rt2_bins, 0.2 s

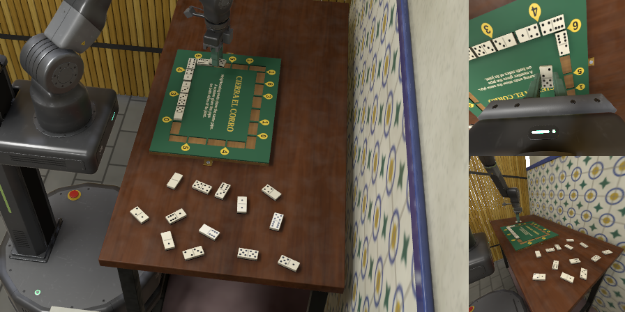R 422 335 82, 0 -1 -100, 18 98 -1, 23. Base. Camera 659 -1175 1373, -8 66 -75, 99 13 1

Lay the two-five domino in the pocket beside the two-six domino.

0 133 151 121 129 128 152 224 128 128 128
